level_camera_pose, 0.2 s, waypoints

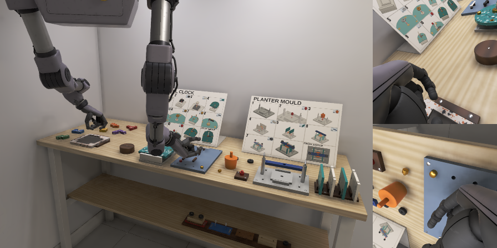R 63 415 1090, 80 -9 60, 12 99 -1, 13, tips 15 27 125, 22 66 126, 5 44 74, -11 40 66, -27 37 59. L -461 436 1319, 6 98 -19, -87 -4 -50, 14, tips 15 -26 108, 23 -66 109, 5 -44 74, -11 -40 66, -27 -38 59. Base. Camera 511, 1 28 96, 100 -2 0
R516604523580491560512599499013t500500500i500500500m500500500r500500500l500500500 L385609580506598481413496450014t500500500i500500500m500500500r500500500l500500500 B500500500

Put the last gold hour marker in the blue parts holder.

R517604521578495563519597485013m500500499l500500499 L385609580506598482413496450014r500499499
